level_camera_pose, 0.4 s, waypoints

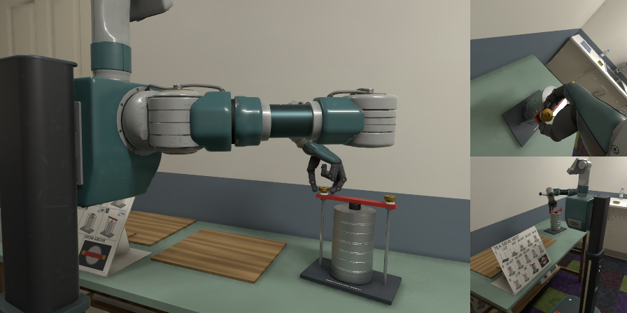R 254 171 900, -2 100 1, 98 2 -21, 32, tips 14 22 124, 23 68 125, 6 68 125, -10 41 59, -22 41 53. Base. Camera 416, 0 10 100, 100 -2 0
R563543475498600501598502479032t500500500i500500500m500500500r500500500l500500500 B500500500

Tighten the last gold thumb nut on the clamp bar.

R563543475499600501600501508033t501501500i500502500m500502500r500500506l501497506
